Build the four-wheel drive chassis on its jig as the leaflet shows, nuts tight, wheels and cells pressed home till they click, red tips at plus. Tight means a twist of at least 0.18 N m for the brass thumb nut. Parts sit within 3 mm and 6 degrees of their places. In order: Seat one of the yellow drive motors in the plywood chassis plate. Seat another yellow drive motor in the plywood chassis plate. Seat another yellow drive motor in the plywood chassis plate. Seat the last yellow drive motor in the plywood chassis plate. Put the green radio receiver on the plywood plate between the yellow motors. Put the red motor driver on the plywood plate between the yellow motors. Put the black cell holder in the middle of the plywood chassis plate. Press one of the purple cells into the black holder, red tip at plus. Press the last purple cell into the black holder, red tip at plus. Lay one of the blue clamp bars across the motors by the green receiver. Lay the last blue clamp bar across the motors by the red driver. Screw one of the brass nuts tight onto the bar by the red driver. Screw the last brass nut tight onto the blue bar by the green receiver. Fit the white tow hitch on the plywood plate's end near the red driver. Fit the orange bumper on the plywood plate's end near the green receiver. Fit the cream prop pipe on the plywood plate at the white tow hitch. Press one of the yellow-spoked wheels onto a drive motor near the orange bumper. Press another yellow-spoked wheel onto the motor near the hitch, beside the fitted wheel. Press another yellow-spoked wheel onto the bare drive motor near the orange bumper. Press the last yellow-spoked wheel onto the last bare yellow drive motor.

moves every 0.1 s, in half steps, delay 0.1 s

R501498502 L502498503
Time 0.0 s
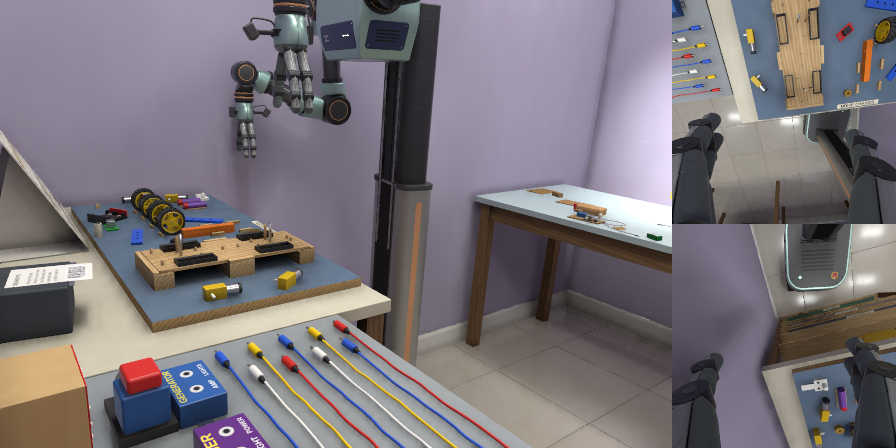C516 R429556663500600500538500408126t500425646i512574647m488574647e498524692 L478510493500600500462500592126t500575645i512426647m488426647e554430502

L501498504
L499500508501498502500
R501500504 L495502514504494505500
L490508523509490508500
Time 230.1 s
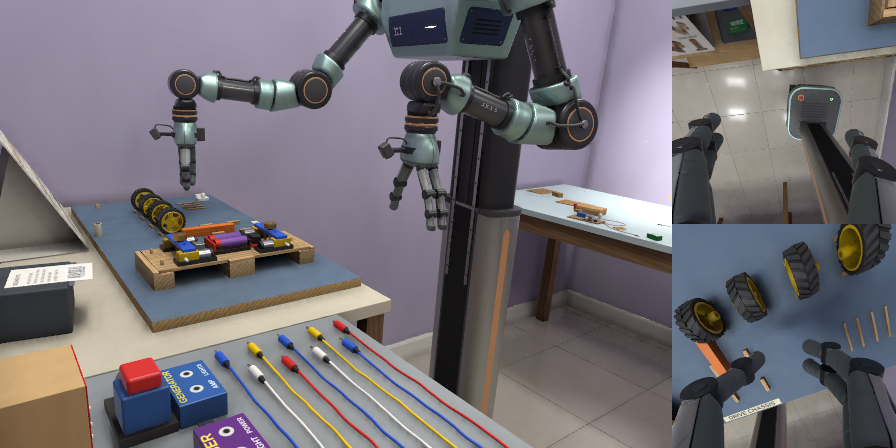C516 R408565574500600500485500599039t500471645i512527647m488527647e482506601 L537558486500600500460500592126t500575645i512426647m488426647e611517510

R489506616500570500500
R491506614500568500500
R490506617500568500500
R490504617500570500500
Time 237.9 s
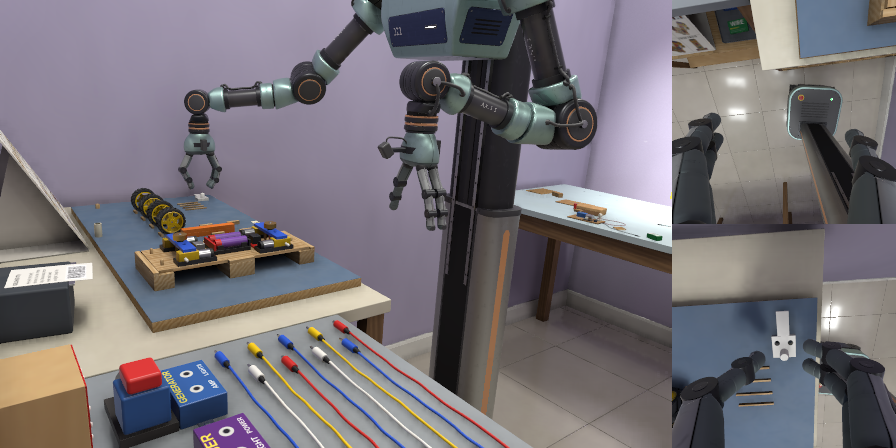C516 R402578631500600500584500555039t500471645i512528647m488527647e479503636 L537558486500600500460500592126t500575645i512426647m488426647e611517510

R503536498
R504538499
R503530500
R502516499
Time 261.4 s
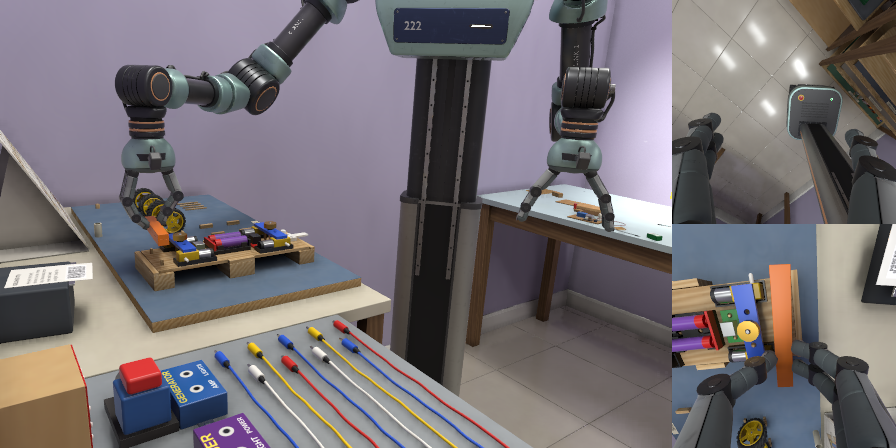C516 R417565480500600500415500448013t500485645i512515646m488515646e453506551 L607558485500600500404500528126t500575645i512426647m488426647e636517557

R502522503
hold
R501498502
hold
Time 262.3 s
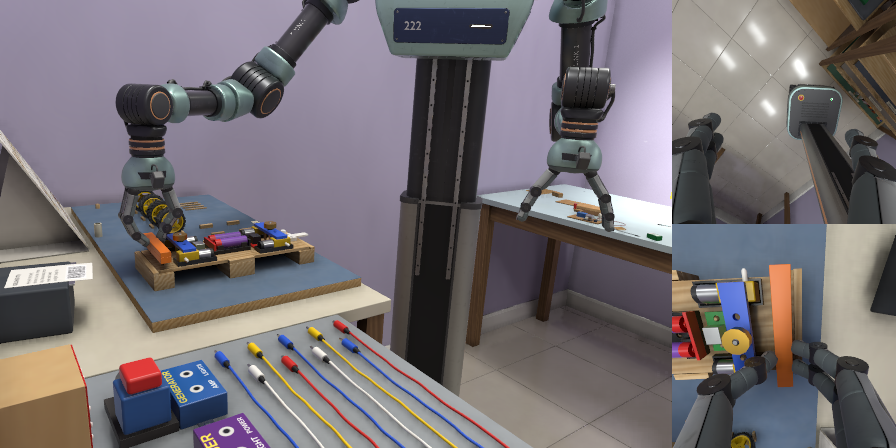C516 R417572480500600499417500445013t500485645i512515646m488515646e455507550 L607558485500600500404500528126t500575645i512426647m488426647e636517557

R503506500
hold
hold
R501496502
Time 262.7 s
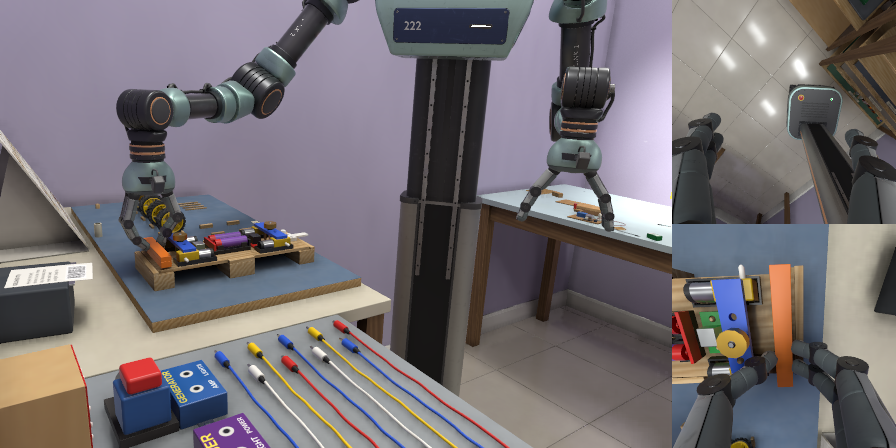C516 R417574480500600499417499445013t500485645i512515646m488515646e455507550 L607557485500600500404500528126t500575645i512426647m488426647e636517557

hold
hold
hold
Rt500506498i500495499m500495499
Rt500499500i500499500m500499500
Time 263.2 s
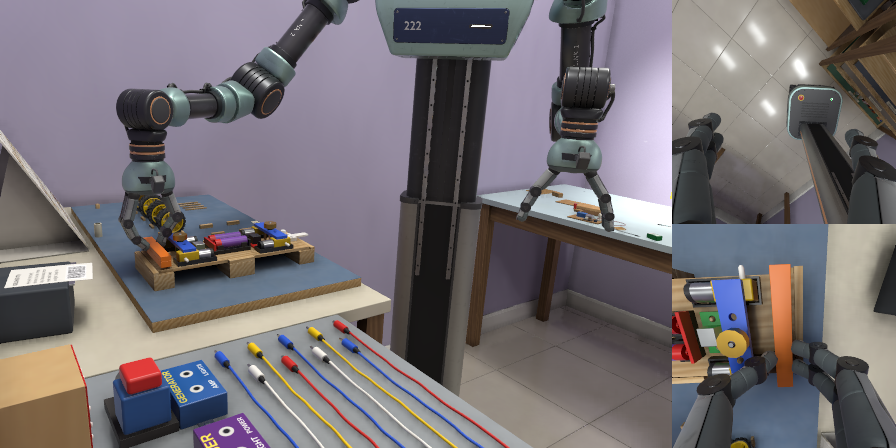C516 R417574480500600499417499445013t500485645i512515646m488515646e455507550 L607558485500600500404500528126t500575645i512426647m488426647e636517557

Rt500499500i500501500m500501500
Rt500498500i500503500m500503500
Rt500498500
hold
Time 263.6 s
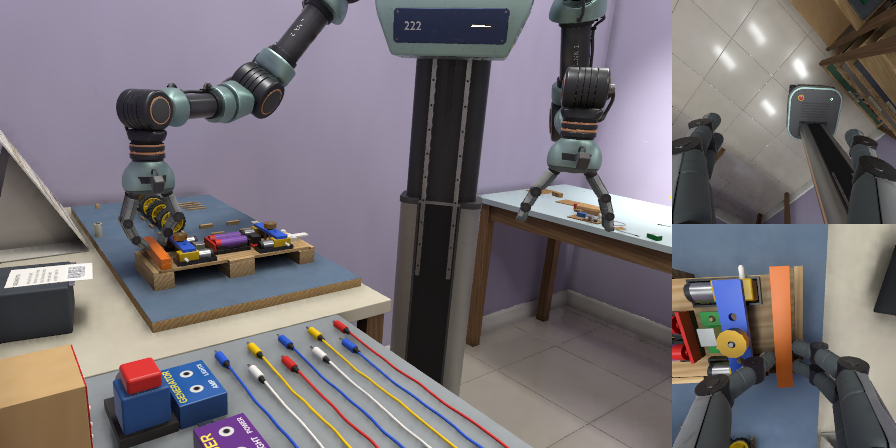C516 R417574480500600499417499445017t500482645i512517647m488516647e455507550 L607558485500600500404500528126t500575645i512426647m488426647e636517557

Rm500502500
Rt500499500i500501500
R501488502t500499500
R501472502t500499500
R492458513500502500500
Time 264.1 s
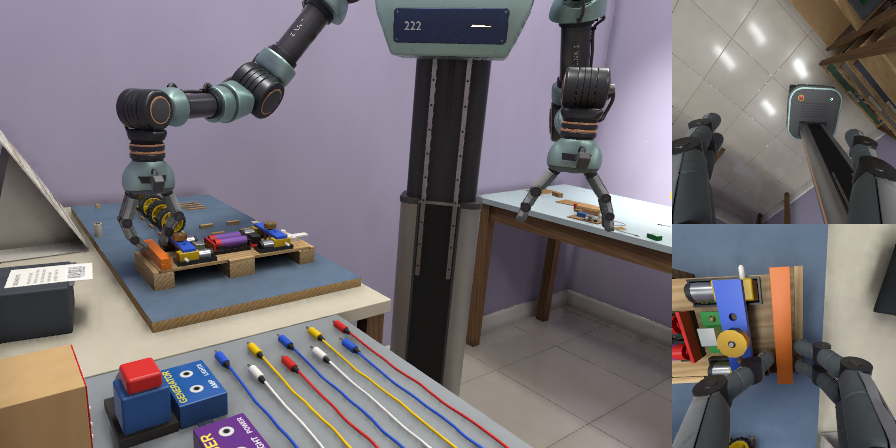C516 R417573480500600499417499445021t500480646i512519647m488519647e455507550 L607558485500600500404500528126t500575645i512426647m488426647e636517557

R476454531500508500500
R457466552500514500500
R440492570502520499500
R430510580502522499500
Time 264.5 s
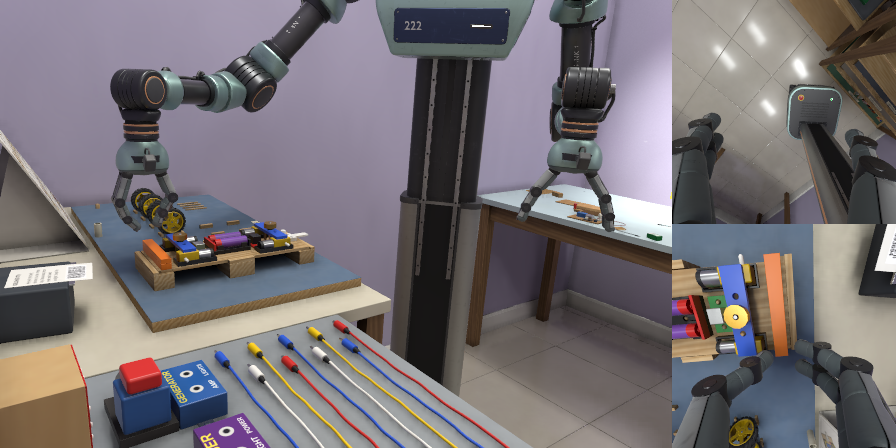C516 R412565485500600499414499449022t500480646i512519647m488519647e449503557 L607558485500600500404500528126t500575645i512426647m488426647e636517557

R425516584500524500500
R426516585500524500500
R428516584500524500500
R428514584500522500500
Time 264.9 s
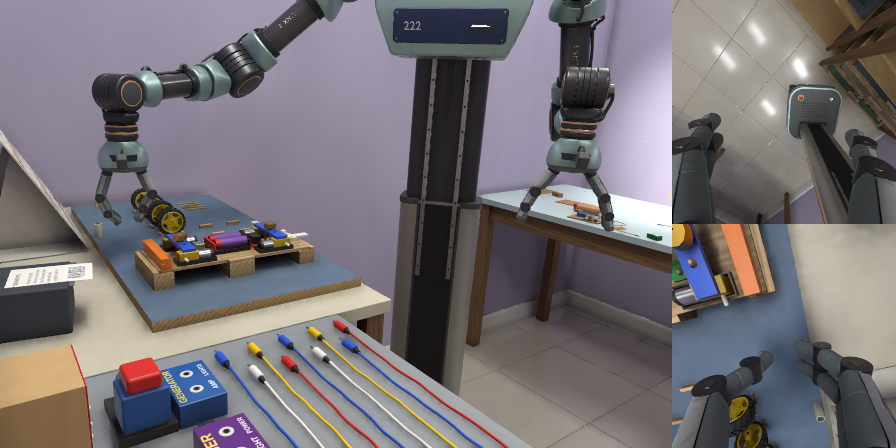C516 R396569502500600499407500464022t500480646i512519647m488519647e441496567 L607557485500600500404500528126t500575645i512426647m488426647e636517557

R427514582501522502500
R427514582501524502500
R430514580500524500500
R438514571500520500500
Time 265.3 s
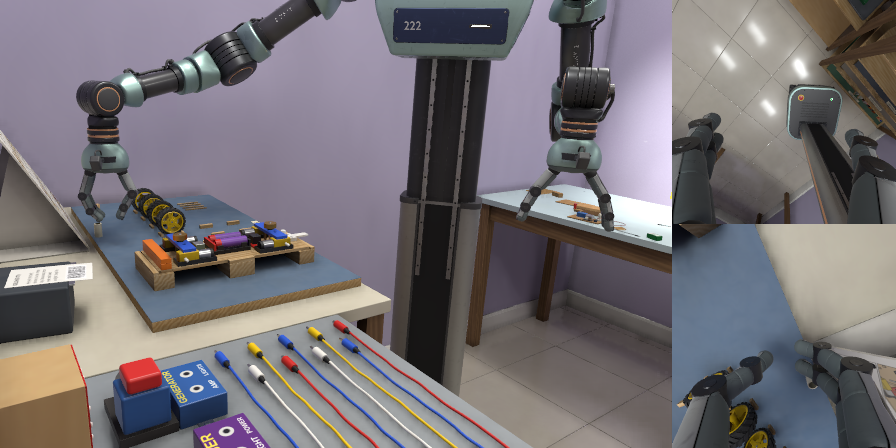C516 R380572519500600500402500481022t500480646i512519647m488519647e437490570 L607557485500600500404500528126t500575645i512426647m488426647e636517557

R450512557501516502500
R472508533501510502500
R491502514
hold
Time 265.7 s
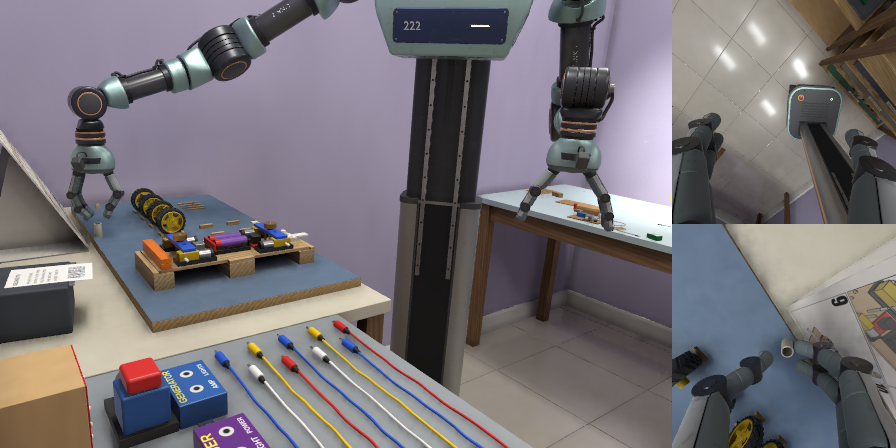C516 R369575531501600500400501493022t500480646i512519647m488519647e435487565 L607557485500600500404500528126t500575645i512426647m488426647e636517557

hold
hold
hold
R504512502
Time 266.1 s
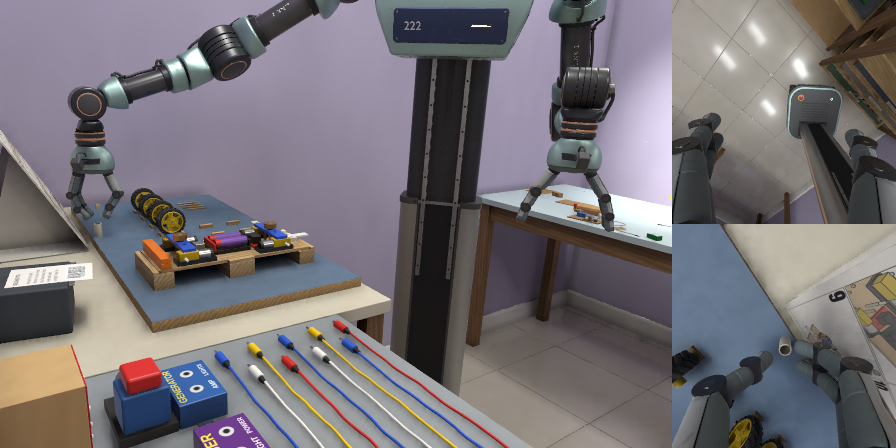C516 R369576532501600500400501493022t500480646i512519647m488519647e435487564 L607558485500600500404500528126t500575645i512426647m488426647e636517557

R507526502
R506526501500500503500
R501520502
R504510502
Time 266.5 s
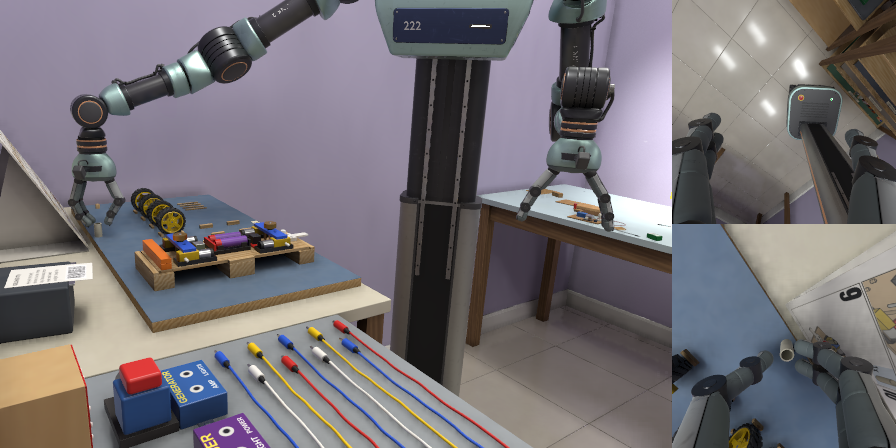C516 R369580532500600500400500493022t500480646i512519647m488519647e436489561 L607557485500600500404500528126t500575645i512426647m488426647e636517557

hold
hold
R501496502
hold
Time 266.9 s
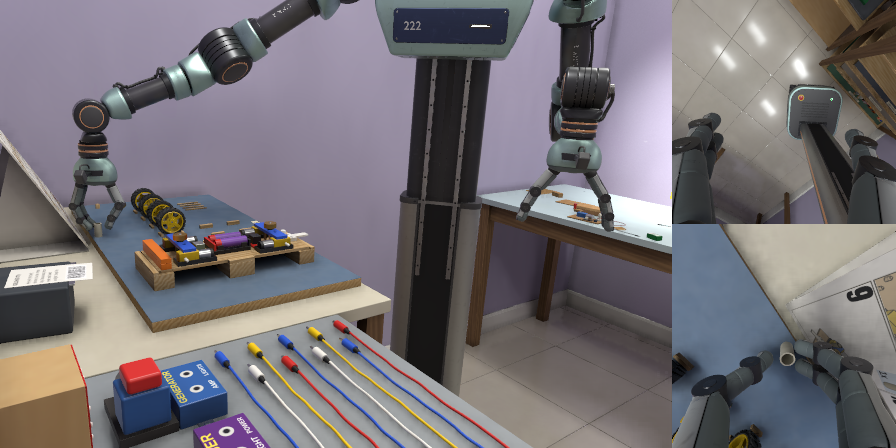C516 R369582532499600500400499493022t500480646i512519647m488519647e436489560 L607557485500600500404500528126t500575645i512426647m488426647e636517557

hold
hold
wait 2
R504496502
hold
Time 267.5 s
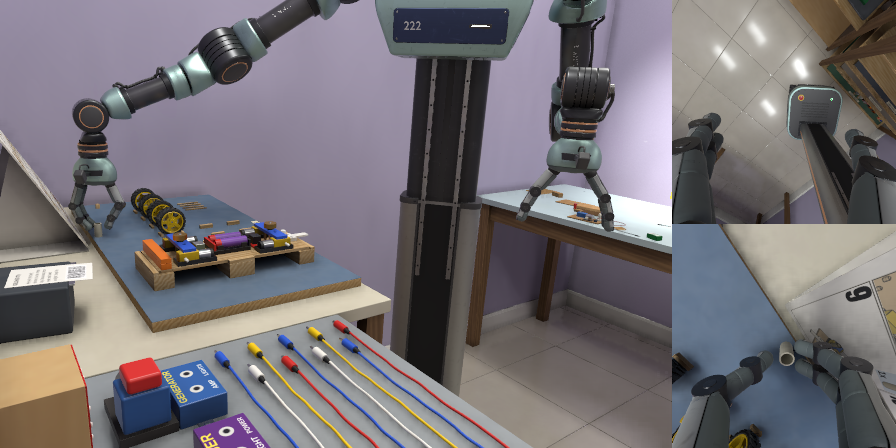C516 R369582532499600500400499493022t500480646i512519647m488519647e436489560 L607557485500600500404500528126t500575645i512426647m488426647e636517557

hold
hold
Rt500505500i500494500m500494500
hold
Rt500505500i500494500m500494500
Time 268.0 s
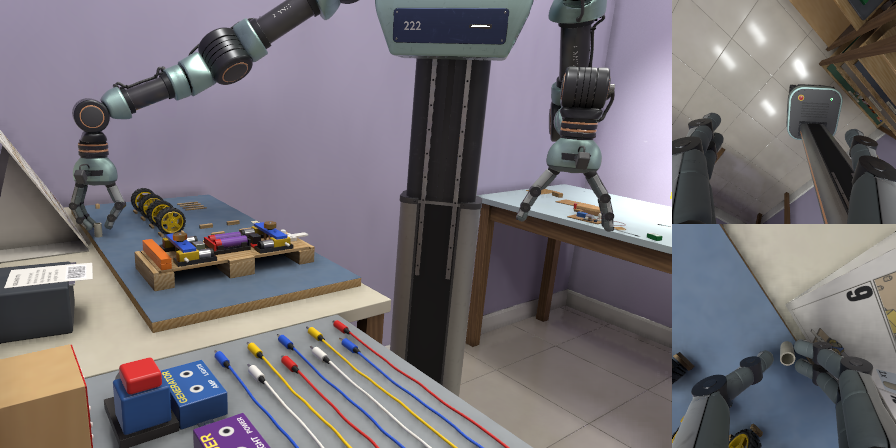C516 R369582532499600500400499493020t500481646i512518647m488518647e436489560 L607557485500600500404500528126t500575645i512426647m488426647e636517557

Rt500505500i500494500m500494500
Rt500505500i500494500m500494500
Rt500505500i500494500m500494500
Rt500502499i500498499m500498499
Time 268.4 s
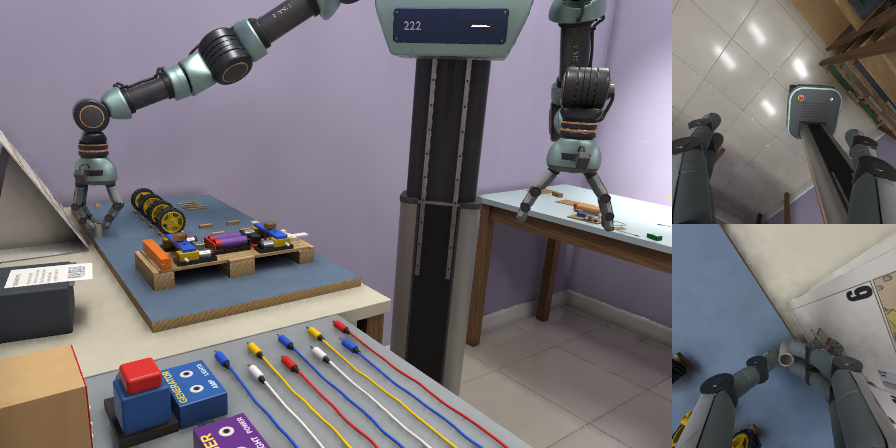C516 R369582532499600500400499493008t500486646i512511647m488512647e436489560 L607557485500600500404500528126t500575645i512426647m488426647e636517557

Rt500506497i500496497m500496497
Rt500507496i500495497m500495497
hold
R501488502t500507497i500494498m500494498
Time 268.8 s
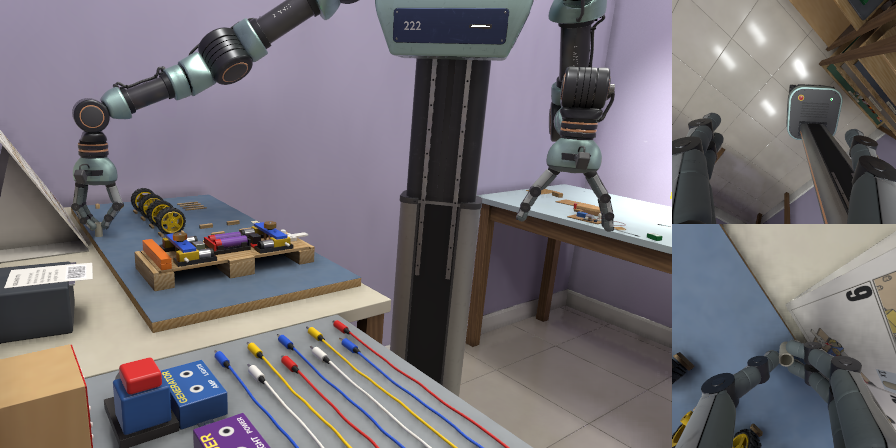C516 R369582532499600500400499493006t500488645i512510647m488511647e436489560 L607557485500600500404500528126t500575645i512426647m488426647e636517557

R501470502
R510452500500494500500
R528444497500484500500
R545444494500472500500
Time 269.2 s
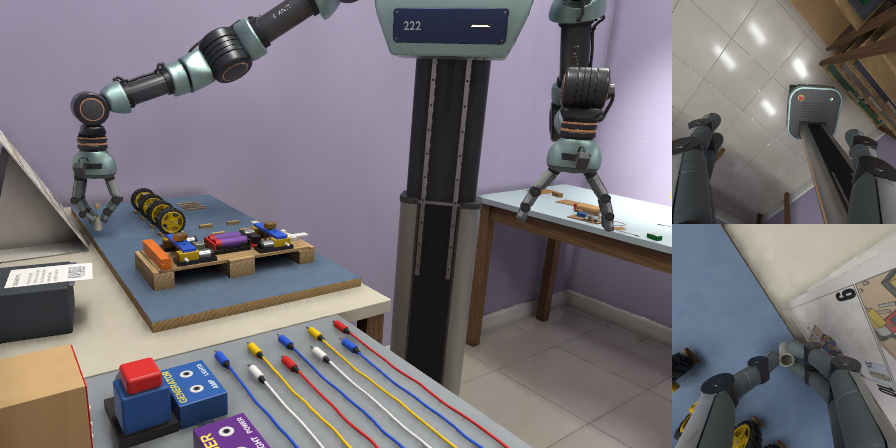C516 R370577532499600500400499492005t500488645i512510647m488511647e435488567 L607558485500600500404500528126t500575645i512426647m488426647e636517557

R573460488499456498500
R594476482499442498500
R606484478499432498500
R608486477499432498500
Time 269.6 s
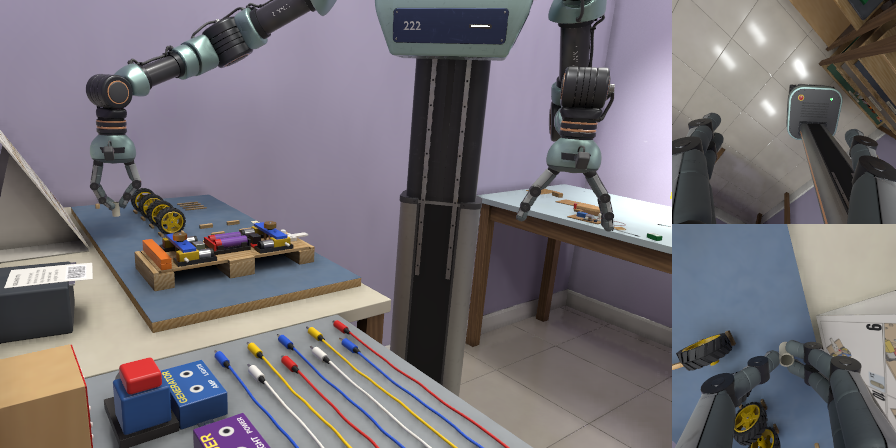C516 R383568529499600500408499462005t500488645i512510647m488511647e433479584 L607557485500600500404500528126t500575645i512426647m488426647e636517557

R612486476500430497500
R610486477500430497500
R609486478499430498500
R607486480499430498500
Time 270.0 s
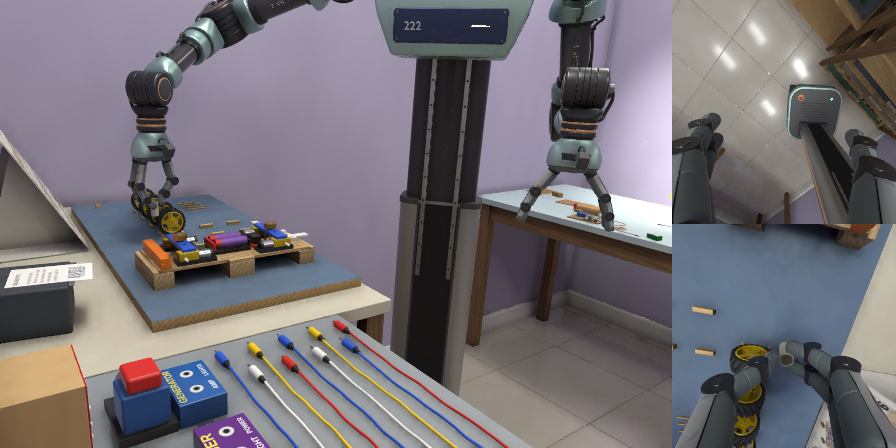C516 R406566525499600500437500422005t500488645i512510647m488511647e430468590 L607558485500600500404500528126t500575645i512426647m488426647e636517557

R607486480499432498500
R609486478500430500500
R606486478502432499500
R610486477502430499500
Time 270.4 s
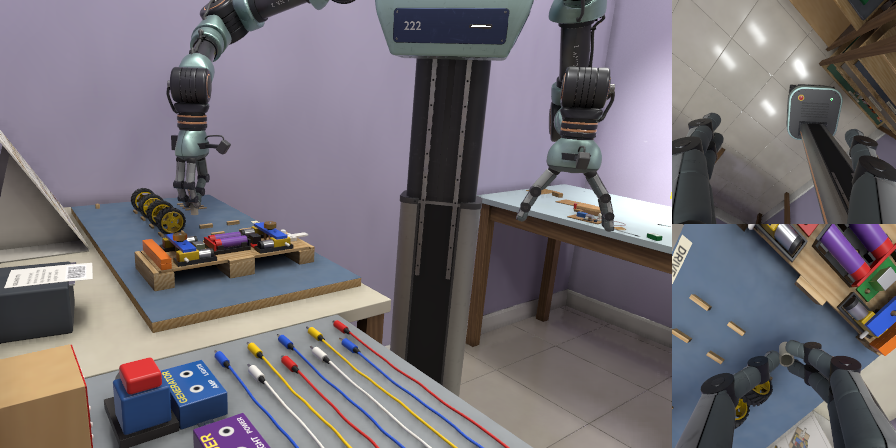C516 R429564521499600500483500401005t500488645i512510647m488511647e431469592 L607557485500600500404500528126t500575645i512426647m488426647e636517557

R610486477500430500500
R606486478500432500500
R604486479500434500500
R604488479500434500500
